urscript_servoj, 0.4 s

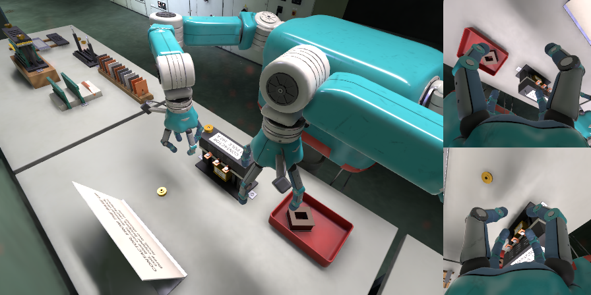R joints 86 45 -69 98 95 -94 -105, 453 -135 136, -1 -1 -100, -100 6 1, 45, tips 0 -29 122, 29 0 123, 0 29 123, -29 0 123. L joints 96 48 -65 102 -75 100 76, 423 130 227, 0 1 -100, 100 1 0, 110, tips 0 62 123, 62 0 124, 0 -62 123, -62 0 123. Torso joints 455. Base. Camera 670 288 588, -45 -55 -70, -79 61 3
servoj([1.5054, 0.7816, -1.1983, 1.7157, 1.6510, -1.6437, -1.8404]) # right
rq_move(164) # right
set_thumb([0.000, -0.029, 0.122]) # right
set_index([0.029, 0.000, 0.123]) # right
set_middle([0.000, 0.029, 0.123]) # right
set_ring([-0.029, 0.000, 0.123]) # right
servoj([1.6735, 0.8408, -1.1363, 1.7723, -1.3089, 1.7369, 1.3252]) # left
rq_move(32) # left
set_thumb([0.000, 0.062, 0.123]) # left
set_index([0.062, 0.000, 0.124]) # left
set_middle([0.000, -0.062, 0.123]) # left
set_ring([-0.062, 0.000, 0.123]) # left
set_torso([0.455])
set_base([0.000, 0.000, 0.0000])

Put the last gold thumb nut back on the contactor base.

servoj([1.4769, 0.6976, -1.2578, 1.5178, 1.5875, -1.5756, -1.1546]) # right
set_thumb([0.000, -0.028, 0.122]) # right
set_ring([-0.030, 0.000, 0.123]) # right
servoj([1.6702, 0.8401, -1.1383, 1.7754, -1.3120, 1.7333, 1.3274]) # left
rq_move(33) # left
set_torso([0.457])
set_base([0.000, 0.000, 0.0004])
